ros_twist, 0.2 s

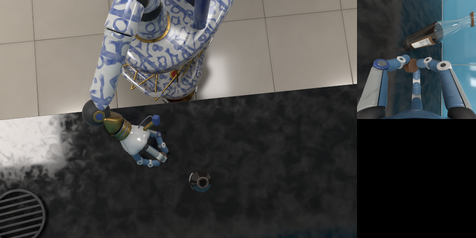R 426 379 126, -6 81 -58, 84 35 41, 22, tips 0 -24 146, 7 4 141, -20 12 147. Camera 406 438 1293, -9 -8 -99, -63 77 -1

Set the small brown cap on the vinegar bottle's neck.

twist: {linear: {x: 0.008, y: 0.062, z: 0.197}, angular: {x: 0.03, y: 0.00, z: 0.43}}
gripper: {position: 0.007}
thumb: {thumb_x: 0.000, thumb_y: -0.006, thumb_z: 0.000}
index: {index_x: 0.009, index_y: 0.006, index_z: 0.006}
middle: {middle_x: -0.009, middle_y: 0.005, middle_z: 0.005}
